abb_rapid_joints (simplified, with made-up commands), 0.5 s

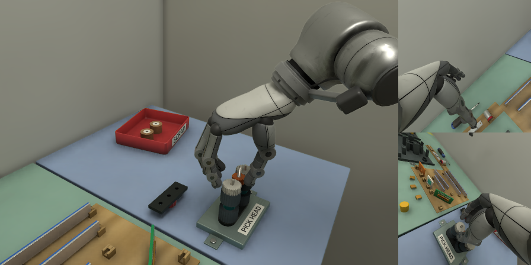R joints 13 57 -35 131 41 -61 19, 505 -240 947, 1 1 -100, 77 63 1, 33, tips 14 25 135, 25 74 136, 6 74 136, -11 68 131. L joints 42 38 -34 119 31 -100 55, 649 183 1101, 0 0 -100, -100 0 0, 104, tips 9 10 133, 25 -112 135, 6 -113 135, -11 -113 131. Torso joints 843. Base. Camera 302 77 1220, 58 -67 -48, -74 -67 5
T_ROB_R: MoveAbsJ [12.8,56.6,-35.1,130.6,41.4,-60.6,18.9], v10, fine, tool0;
T_ROB_R: g_MoveTo 32.7;
T_ROB_R: Set_thumb [14.3,24.7,134.6];
T_ROB_R: Set_index [25.3,73.6,135.6];
T_ROB_R: Set_middle [6.3,73.7,135.6];
T_ROB_R: Set_ring [-11.2,67.7,131.4];
T_ROB_L: MoveAbsJ [42.4,37.7,-34.4,118.6,30.6,-99.7,55.1], v10, fine, tool0;
T_ROB_L: g_MoveTo 103.7;
T_ROB_L: Set_thumb [8.8,9.9,133.1];
T_ROB_L: Set_index [24.9,-112.5,134.8];
T_ROB_L: Set_middle [6.5,-112.6,135.3];
T_ROB_L: Set_ring [-11.4,-113.3,131.3];
Set_torso [842.5];
Set_base [0.0,0.0,0.0];

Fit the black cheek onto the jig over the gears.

T_ROB_R: MoveAbsJ [20.6,48.5,-35.7,127.0,32.7,-73.0,34.1], v150, fine, tool0;
T_ROB_R: g_MoveTo 44.5;
T_ROB_R: Set_thumb [13.8,19.9,134.6];
T_ROB_R: Set_index [25.3,80.0,135.6];
T_ROB_R: Set_middle [6.3,80.4,135.6];
T_ROB_R: Set_ring [-11.2,81.7,131.4];
T_ROB_L: MoveAbsJ [42.4,37.7,-34.4,118.5,30.6,-99.6,55.1], v10, fine, tool0;
